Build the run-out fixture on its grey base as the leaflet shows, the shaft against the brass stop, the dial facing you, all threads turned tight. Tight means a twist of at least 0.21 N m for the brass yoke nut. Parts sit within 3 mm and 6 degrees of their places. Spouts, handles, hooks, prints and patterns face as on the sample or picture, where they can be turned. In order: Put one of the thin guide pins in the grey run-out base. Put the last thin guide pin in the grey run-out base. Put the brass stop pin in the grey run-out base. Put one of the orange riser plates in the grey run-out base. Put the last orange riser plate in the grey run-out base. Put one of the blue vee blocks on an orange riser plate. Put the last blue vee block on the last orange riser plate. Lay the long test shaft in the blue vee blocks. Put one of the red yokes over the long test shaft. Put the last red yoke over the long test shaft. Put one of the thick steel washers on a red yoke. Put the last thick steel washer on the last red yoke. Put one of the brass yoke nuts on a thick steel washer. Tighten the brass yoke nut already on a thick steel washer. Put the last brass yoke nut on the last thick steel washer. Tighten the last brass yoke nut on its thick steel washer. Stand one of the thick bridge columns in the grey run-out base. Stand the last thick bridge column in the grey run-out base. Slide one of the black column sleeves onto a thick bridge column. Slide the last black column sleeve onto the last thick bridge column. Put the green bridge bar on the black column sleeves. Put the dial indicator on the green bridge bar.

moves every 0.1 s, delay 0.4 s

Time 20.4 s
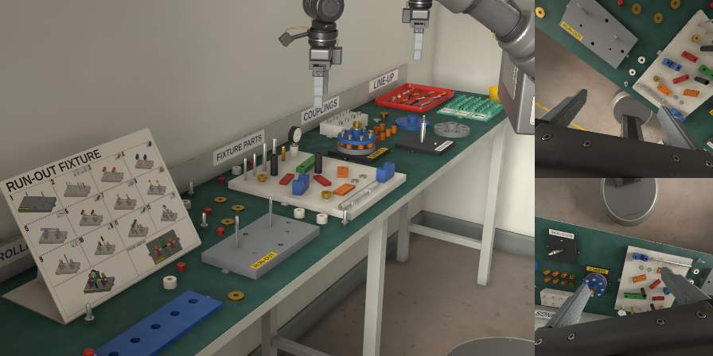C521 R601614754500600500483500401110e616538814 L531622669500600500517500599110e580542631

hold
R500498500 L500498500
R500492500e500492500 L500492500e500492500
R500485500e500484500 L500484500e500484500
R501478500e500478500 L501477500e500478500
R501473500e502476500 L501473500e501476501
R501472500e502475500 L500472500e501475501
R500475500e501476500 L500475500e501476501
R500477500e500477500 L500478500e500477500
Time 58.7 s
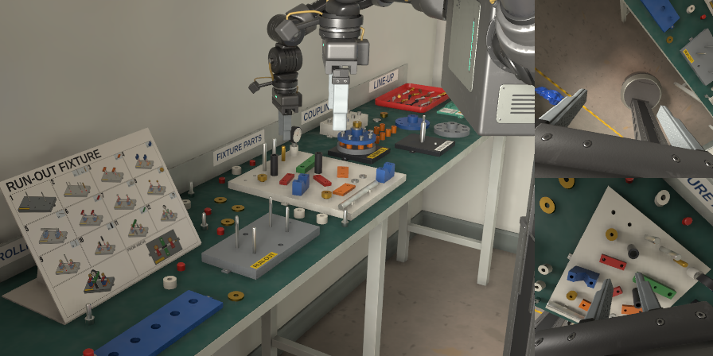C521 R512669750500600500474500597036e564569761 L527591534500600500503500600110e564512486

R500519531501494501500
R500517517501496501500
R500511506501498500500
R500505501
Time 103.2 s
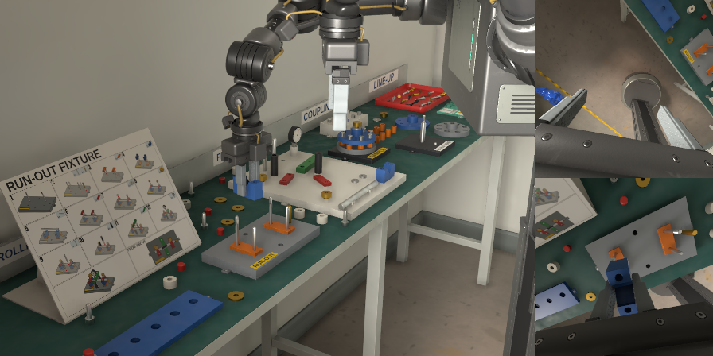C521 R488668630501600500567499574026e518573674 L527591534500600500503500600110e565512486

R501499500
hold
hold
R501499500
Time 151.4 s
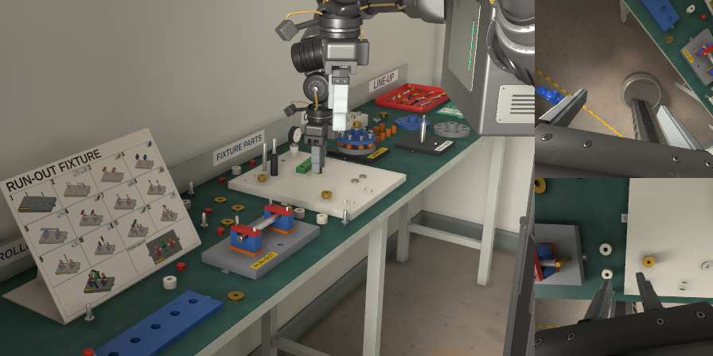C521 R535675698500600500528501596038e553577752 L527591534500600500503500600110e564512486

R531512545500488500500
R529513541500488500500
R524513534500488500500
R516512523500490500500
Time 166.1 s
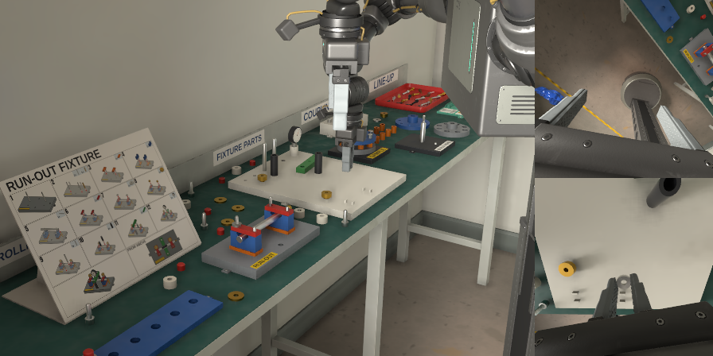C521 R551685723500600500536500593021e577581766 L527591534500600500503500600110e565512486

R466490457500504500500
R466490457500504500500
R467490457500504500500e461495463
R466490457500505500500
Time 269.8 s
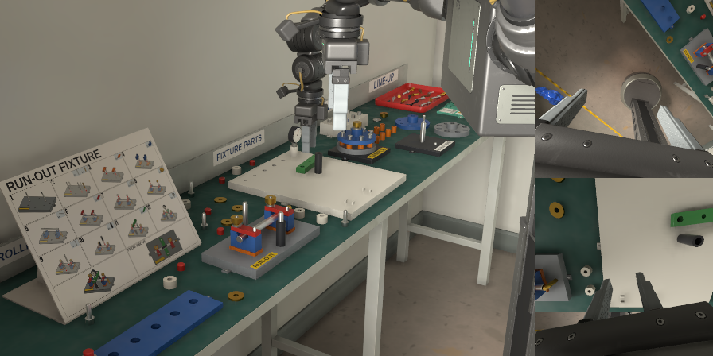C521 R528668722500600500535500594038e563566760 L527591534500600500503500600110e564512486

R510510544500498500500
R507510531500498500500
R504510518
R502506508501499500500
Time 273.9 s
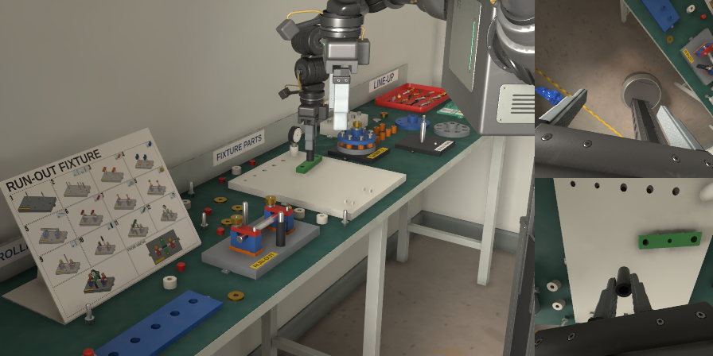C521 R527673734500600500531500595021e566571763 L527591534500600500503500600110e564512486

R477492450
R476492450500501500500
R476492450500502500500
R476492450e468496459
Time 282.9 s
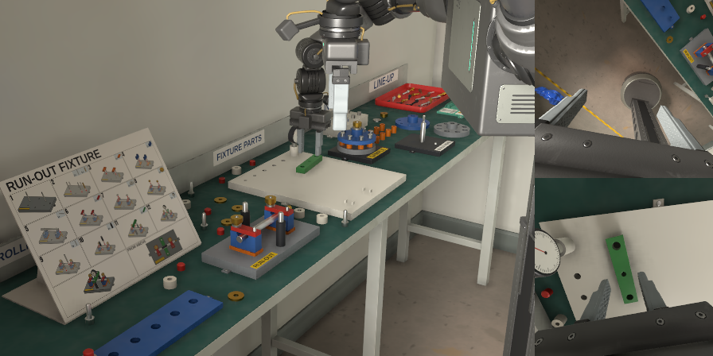C521 R531691766500600500589500454044e577581766 L527591534500600500503500600110e564512486

hold
hold
R500500500
R500500500500500500460
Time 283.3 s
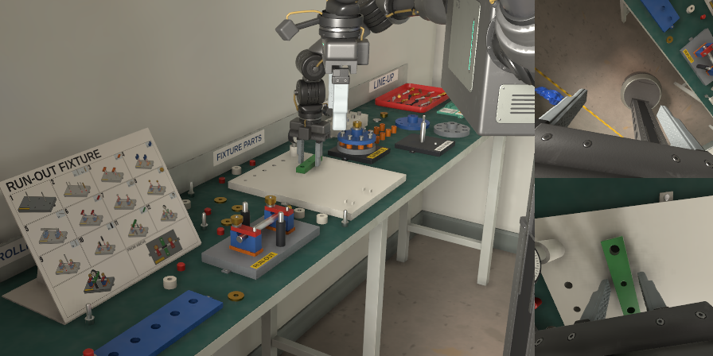C521 R531698766500600500589500454044e575584765 L527591534500600500503500600110e564512486

R500500500499500500460
R500500500500500500460
R500500500500500500465
hold
hold
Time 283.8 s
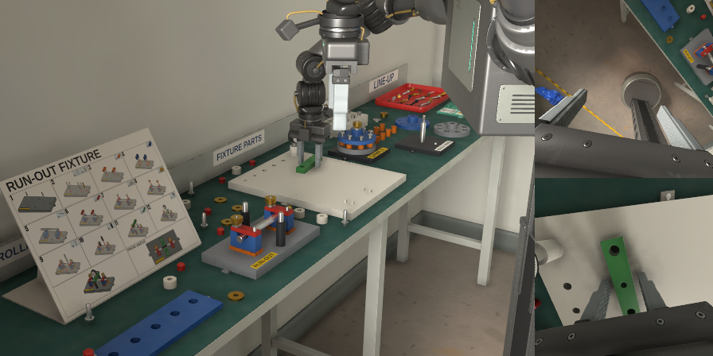C521 R531698766500600500589500454035e575585765 L527591534500600500503500600110e564512486

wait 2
R500494498
R499487494500499500500
R495479482500496500500
R491474468500492500500e496486501
R487475454500488500500e489487497
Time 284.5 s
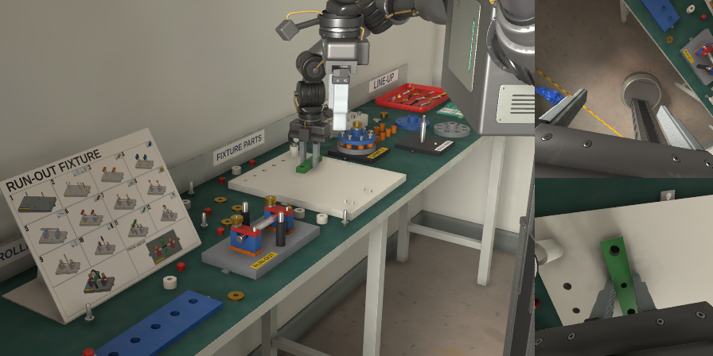C521 R531698766500600500589500454027e575584765 L527591534500600500503500600110e564512486

R485480447500484500500e481493492
R484484443500482500500e475495488
R484487443500481500500
R485488443500481500500
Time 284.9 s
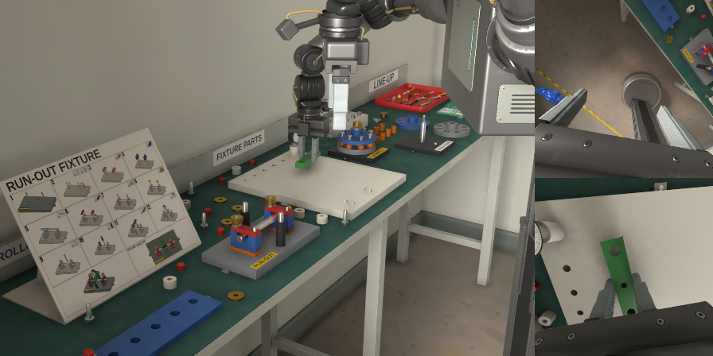C521 R528689757500600500592500461027e574580765 L527591535500600500503500600110e564512486

R485488443499481500500
R485488442499482500500
R484488443500482500500
R484488443500482500500e462496467
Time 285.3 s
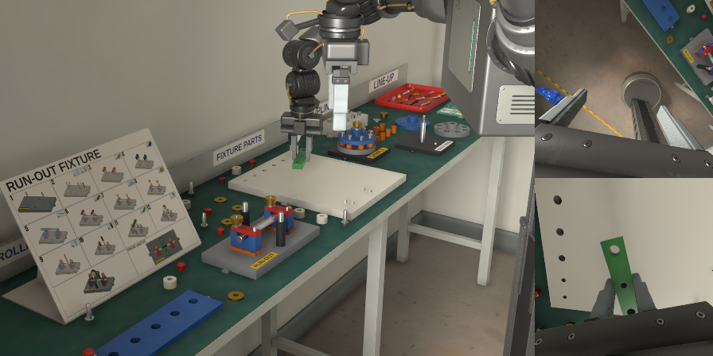C521 R522683734500600500599500485027e563578759 L527591534500600500503500600110e564512486

R485488443500481499500e462493464
R485488444500481500500
R485488444500482500500
R485487444500482500500
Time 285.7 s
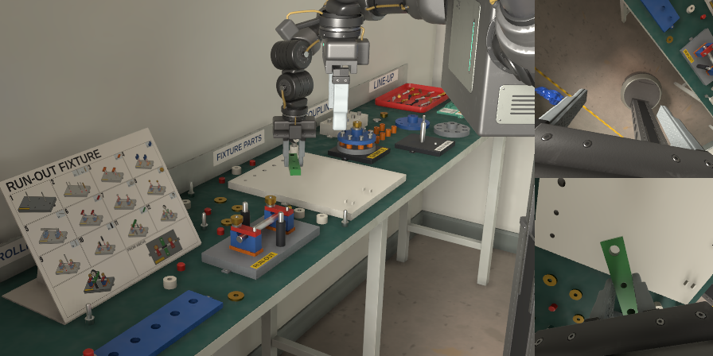C521 R515678711499600500599501511027e548578748 L527591535500600500503500600110e564512486

R484487442500482500500
R484488443500482500500
R484489443500482500500e475492449
R485490443499481500500e478492448
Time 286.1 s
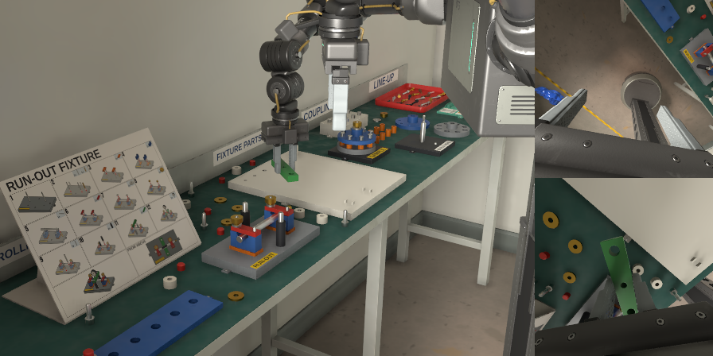C521 R509674688500600500593500537027e534576732 L527591534500600500503500600110e564512486

R485494443499481501500e481495446
R487503448500482501500
R488511457500483500500
R493516474500485500500
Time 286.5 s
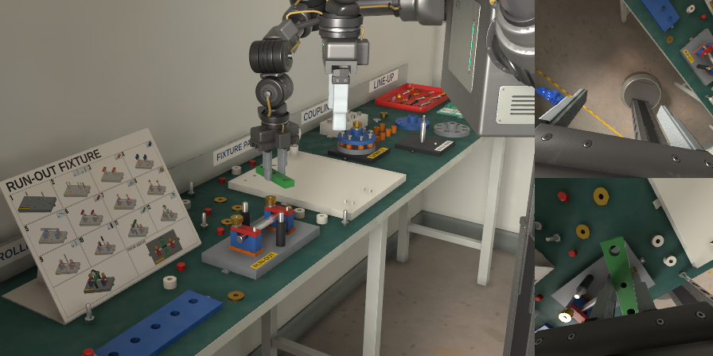C521 R502669664500600500580500560027e524574711 L527591534500600500503500600110e564512486

R497516489499489500500
R499510499499494501500
hold
hold
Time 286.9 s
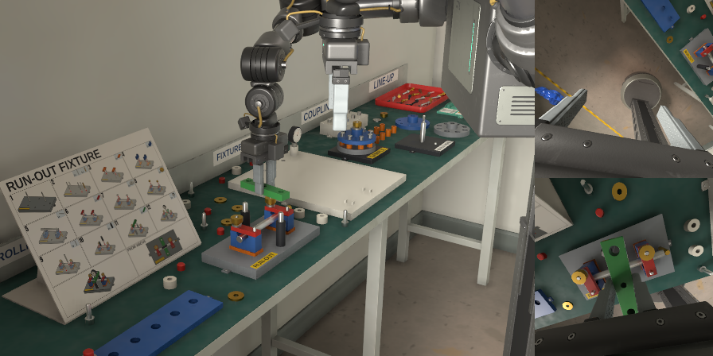C521 R497671645501600500563499578027e519576693 L527591534500600500503500600110e565512486

hold
hold
R501500499
R502501500
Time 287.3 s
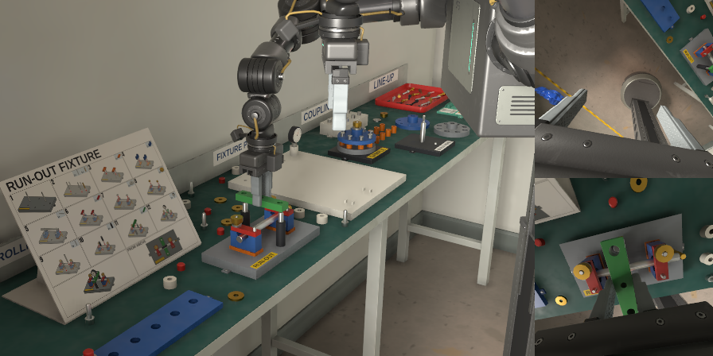C521 R496675643500600499557501582027e519577692 L527591535500600500503500600110e565513486

R502503500
R501505501
R500506500
R500505500
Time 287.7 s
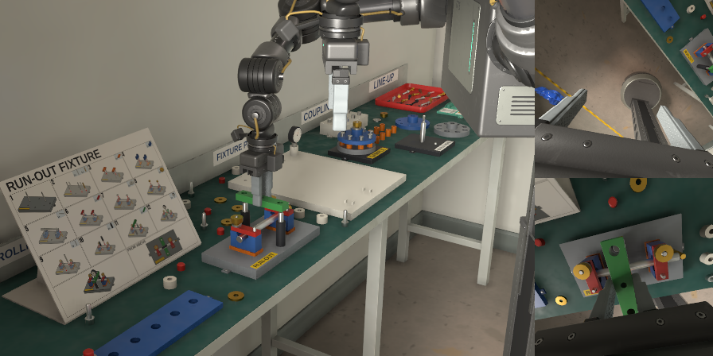C521 R496675643500600500557501582027e519577692 L527591534500600500503500600110e565513486

R500505500
R500505500
R500506500
R500505500
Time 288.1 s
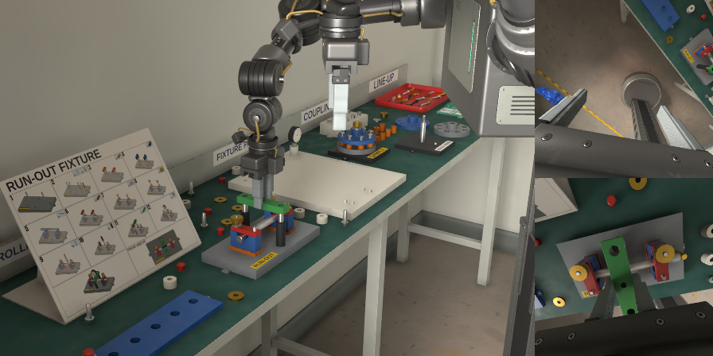C521 R497677643500600499557501582027e520579692 L527591534500600500503500600110e565513486

R501505500
R500505500
R500506500
R500505500
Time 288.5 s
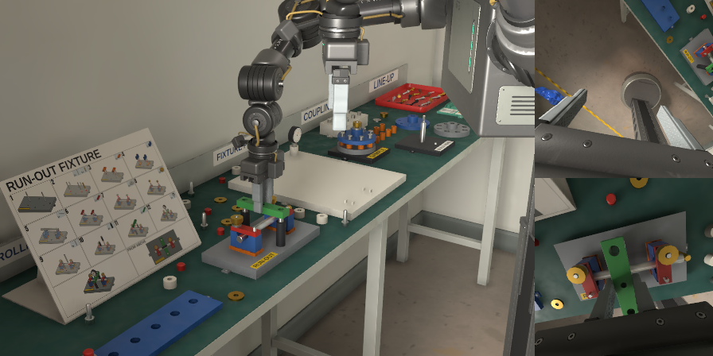C521 R497680643500600500557500582027e520581691 L527591534500600500503500600110e565513486

hold
hold
R500501500501500500513
hold
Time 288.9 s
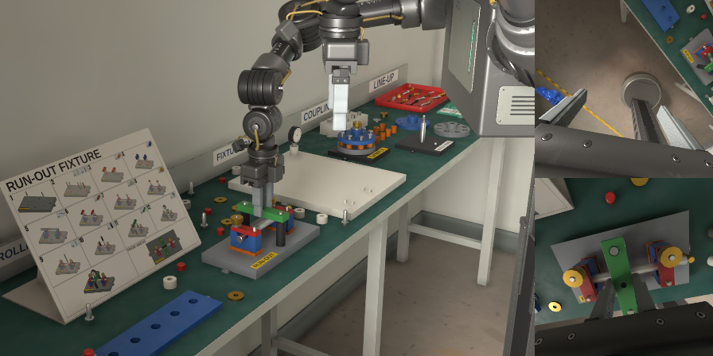C521 R497682643500600499557501582027e520583691 L527591534500600500503500600110e565513486

R500501500500500500500
hold
hold
hold
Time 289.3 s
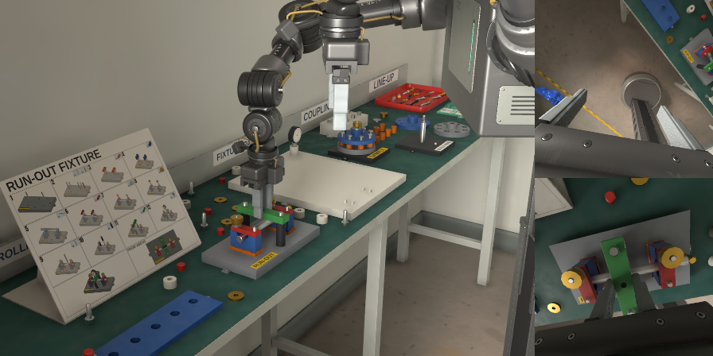C521 R497682643500600500557500582027e520583690 L527591534500600500503500600110e565513486

R500499501
R501494500
R500488500
R500476503
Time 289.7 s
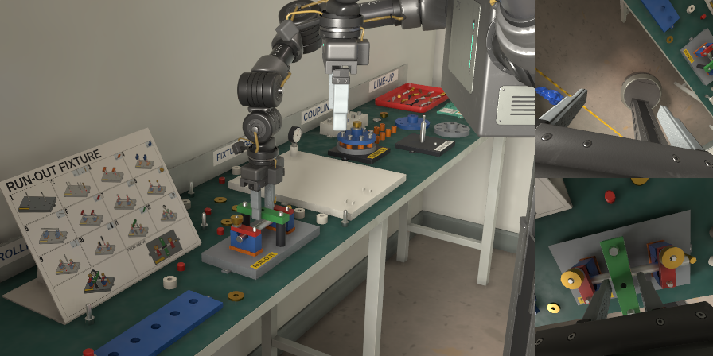C521 R497683643500600500557500582040e520583690 L527591534500600500503500600110e564513486

R501465508500500500496
R504460520500498500500
R506464534500494500500e504469535
R508474546500489499500
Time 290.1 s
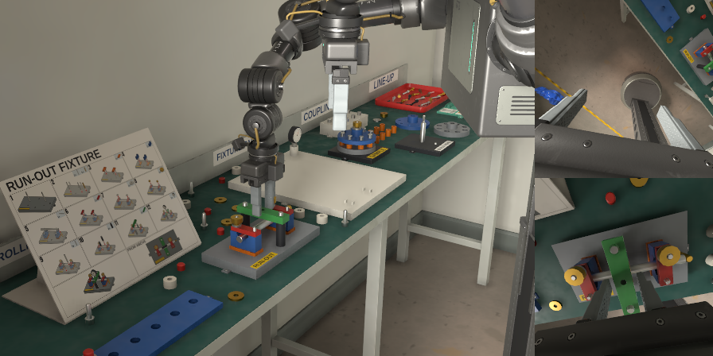C521 R497678643500600500557500582040e520580692 L527591534500600500503500600110e565513486

R509484553500485499500
R509493555500484500500
R508497556500483500500
R509500556500483500500
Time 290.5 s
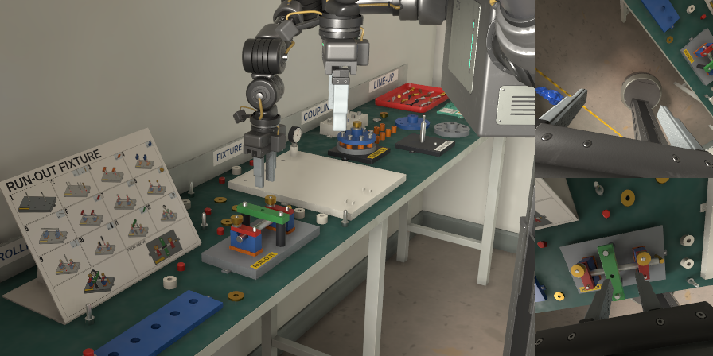C521 R499663656500600500550500587036e522568706 L527591534500600500503500600110e564512486

R509501557501483500500
R509502555501483500500e524492539
R509502555500483499500
R509501557500483499500
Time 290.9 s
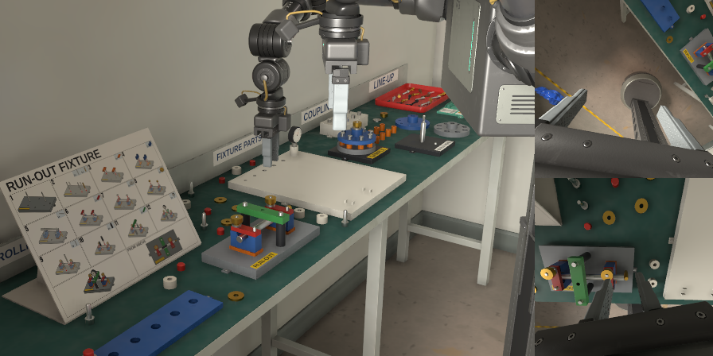C521 R502662678500600500528501596036e530565726 L527591534500600500503500600110e564512486

R509501556500483500500
R509501556500483500500
R509501556500483500500
R509501557501483500500
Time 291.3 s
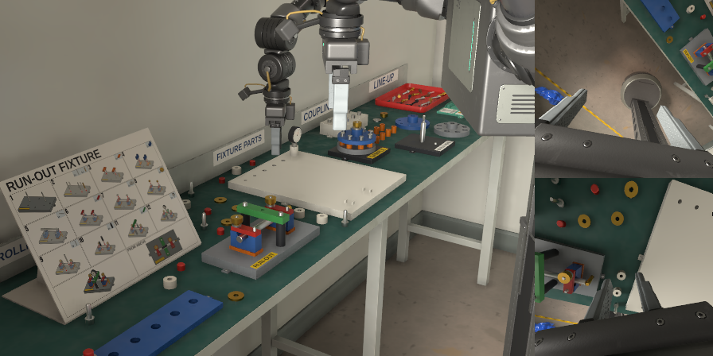C521 R506662701500600500505500600036e540562741 L527591534500600500503500600110e564512486

R509501555501483501500
R509502555500482500500
R509501556500482500500
R509501556500483500500e525505516
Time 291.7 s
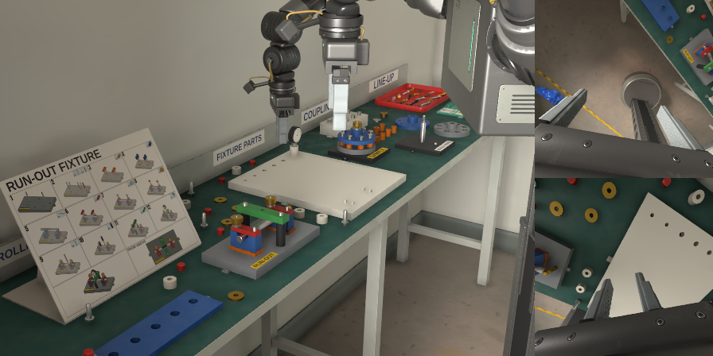C521 R510663724500600500481500598036e553562753 L527591534500600500503500600110e564512486

R509501557501483500500e524510515
R509502556501483500500e520509512
R509502556500483500500e514502508
R509502555500483500500e510504507
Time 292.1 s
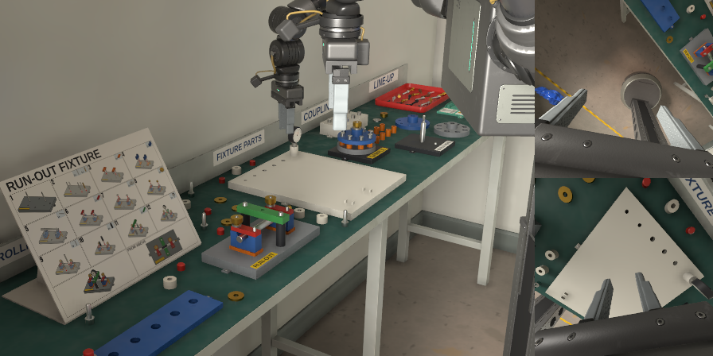C521 R514663747500600499457501590036e564563761 L527591534500600500503500600110e564512486

R508502555501483501500e508507505
R509505551501482500500
R507506547501482500500
R505508534500485500500
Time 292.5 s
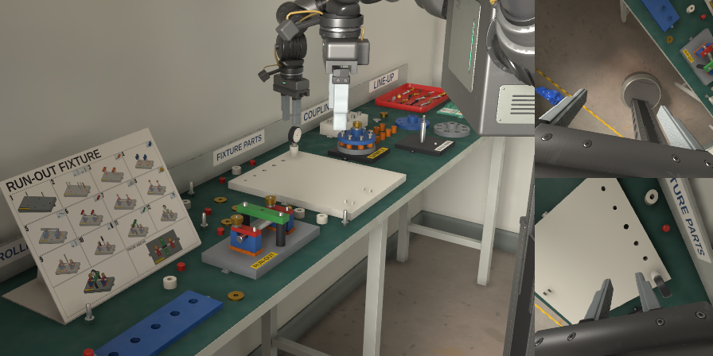C521 R517664770500600499437501578036e571565765 L527591535500600500503500600110e564512486

R503508520500489500500
R501506509501494500500
R501502503501497500500
R500500500
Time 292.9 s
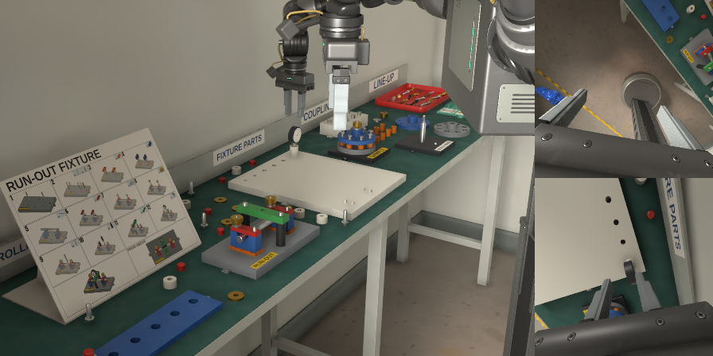C521 R521667788500600499421501561036e570568764 L527591535500600500503500600110e564512486

hold
hold
R499503500500501500497
R500507499
